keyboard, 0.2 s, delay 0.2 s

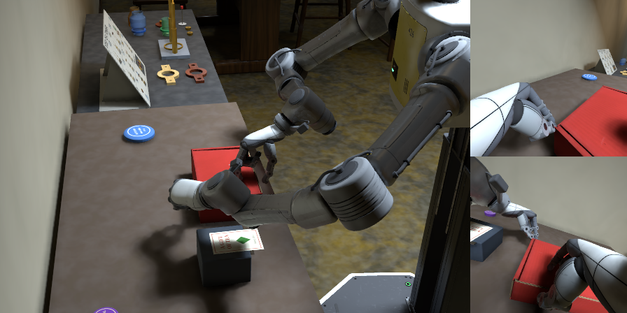R 53 858 1331, -12 96 -26, -99 -10 7, 31, tips 13 18 134, 16 83 135, 7 47 80, -11 44 71. L -103 880 1247, 4 81 59, 96 14 -26, 0, tips 17 -43 134, 19 -56 136, 7 -47 74, -11 -45 66. Base. Camera 948, 0 51 86, 100 -1 0

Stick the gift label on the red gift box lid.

R> a16 r21 w22 k1 q1 x12 thumb 1 3 0 index 0 -4 0 L> d4 r19 s23 k1 q1 j1 z22 thumb -1 6 0 index -1 -7 0 middle 0 0 2 ring 0 0 1
